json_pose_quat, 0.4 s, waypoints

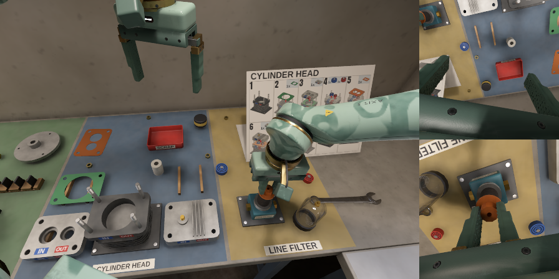R 420 -27 124, 0 0 -100, -35 94 0, 22. L 423 213 381, 0 0 -100, 0 100 0, 110. Base. Head 19 47. Camera 125 26 583, 65 22 -73, 33 -95 0
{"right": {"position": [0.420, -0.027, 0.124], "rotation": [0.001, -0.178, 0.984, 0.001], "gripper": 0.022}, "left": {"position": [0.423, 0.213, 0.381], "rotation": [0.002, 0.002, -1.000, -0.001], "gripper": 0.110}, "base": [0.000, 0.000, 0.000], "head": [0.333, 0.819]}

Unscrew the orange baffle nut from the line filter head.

{"right": {"position": [0.420, -0.027, 0.126], "rotation": [0.000, -0.194, 0.981, -0.002], "gripper": 0.039}, "left": {"position": [0.423, 0.213, 0.382]}, "head": [0.331, 0.818]}
